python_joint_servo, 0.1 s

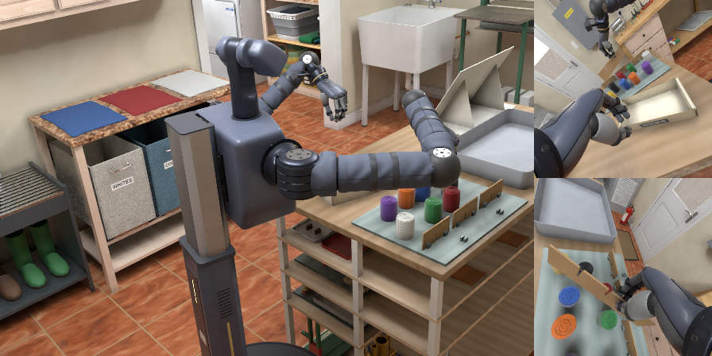R joints 89 35 -79 99 58 -94 86, 598 -146 198, -5 11 -99, 90 -42 -9, 0, tips 15 40 124, 23 54 125, 6 53 126, -10 42 56, -22 42 51. L joints 51 47 -16 89 97 -101 -46, 524 292 222, 3 -14 -99, -22 96 -14, 13, tips 15 -33 125, 23 -60 125, 6 -61 125, -10 -40 66, -22 -39 59. Torso joints 669. Base. Camera -542 -1297 973, 39 80 -45, 87 -48 -9
right.servo_j([1.547, 0.617, -1.387, 1.722, 1.019, -1.640, 1.504])
right.gripper.move(0.000)
right.move_thumb(0.015, 0.040, 0.124)
right.move_index(0.023, 0.054, 0.125)
right.move_middle(0.006, 0.053, 0.126)
right.move_ring(-0.010, 0.042, 0.056)
right.move_little(-0.022, 0.042, 0.051)
left.servo_j([0.887, 0.816, -0.274, 1.553, 1.686, -1.766, -0.811])
left.gripper.move(0.013)
left.move_thumb(0.015, -0.033, 0.125)
left.move_index(0.023, -0.060, 0.125)
left.move_middle(0.006, -0.061, 0.125)
left.move_ring(-0.010, -0.040, 0.066)
left.move_little(-0.022, -0.039, 0.059)
torso.move(0.669)
base.move(0.000, 0.000, 0.000)

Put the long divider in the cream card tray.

right.servo_j([1.537, 0.601, -1.376, 1.743, 1.025, -1.570, 1.396])
right.move_thumb(0.016, 0.053, 0.119)
right.move_index(0.022, 0.049, 0.123)
right.move_middle(0.006, 0.047, 0.122)
right.move_ring(-0.011, 0.042, 0.057)
right.move_little(-0.021, 0.042, 0.051)
left.servo_j([0.886, 0.816, -0.273, 1.554, 1.685, -1.765, -0.811])
left.move_thumb(0.015, -0.033, 0.124)
left.move_index(0.023, -0.061, 0.125)
left.move_little(-0.021, -0.039, 0.059)
